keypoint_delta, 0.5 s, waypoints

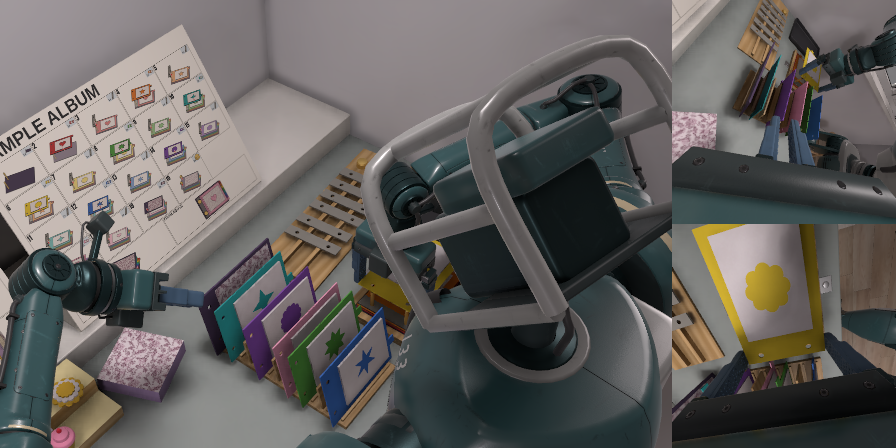R 86 961 827, -1 100 1, 81 1 -59, 104. L -195 854 720, 69 61 39, 72 -54 -43, 14. Base. Camera 1037, 0 70 71, 100 0 0

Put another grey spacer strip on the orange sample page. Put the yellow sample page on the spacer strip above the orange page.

R500518501506499495493499504 L500500500 B500500500
